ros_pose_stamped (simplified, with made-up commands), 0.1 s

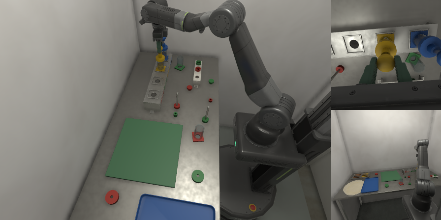R 629 -347 220, 0 0 -100, 1 -100 0, 32. Base. Camera 433 556 824, 12 -61 -78, -99 -17 -2
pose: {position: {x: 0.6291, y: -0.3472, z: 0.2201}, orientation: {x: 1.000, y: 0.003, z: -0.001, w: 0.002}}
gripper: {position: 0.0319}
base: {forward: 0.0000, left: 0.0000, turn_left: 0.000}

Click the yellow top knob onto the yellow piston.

pose: {position: {x: 0.6291, y: -0.3477, z: 0.2200}, orientation: {x: 1.000, y: -0.001, z: -0.001, w: 0.002}}
gripper: {position: 0.0499}
base: {forward: -0.0001, left: -0.0001, turn_left: 0.000}
